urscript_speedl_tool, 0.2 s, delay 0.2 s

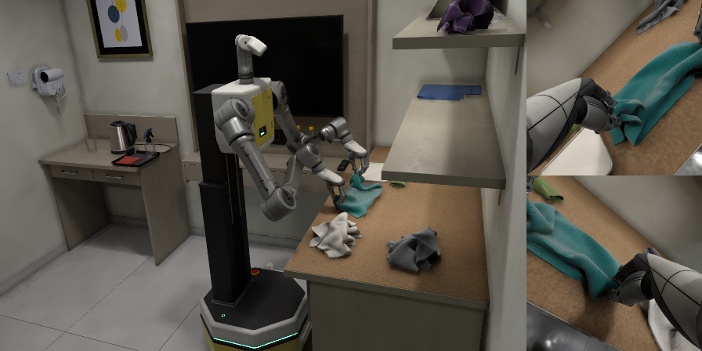R 251 837 1810, 0 100 0, 93 0 -38, 2, tips 19 52 134, 24 71 134, 7 68 135, -11 66 132. L 389 806 2040, 0 100 0, -79 0 61, 3, tips 18 -48 134, 25 -70 135, 7 -63 136, -11 -60 132. Base. Camera 887, -2 36 93, 100 7 0

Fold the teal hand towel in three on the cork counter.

speedl(in_tool([0.003, 0.001, 0.003, 0.00, 0.00, 0.00]), a=5) # right
rq_move(255) # right
set_thumb([0.000, 0.000, 0.000]) # right
set_index([0.000, 0.000, 0.000]) # right
set_middle([0.000, 0.000, 0.000]) # right
set_ring([0.000, 0.000, 0.000]) # right
speedl(in_tool([0.001, -0.002, 0.009, 0.00, 0.00, 0.00]), a=5) # left
rq_move(254) # left
set_thumb([0.000, 0.000, 0.000]) # left
set_index([0.000, 0.000, 0.000]) # left
set_middle([0.000, 0.000, 0.000]) # left
set_ring([0.000, 0.000, 0.000]) # left
set_base([0.000, 0.000, 0.00])
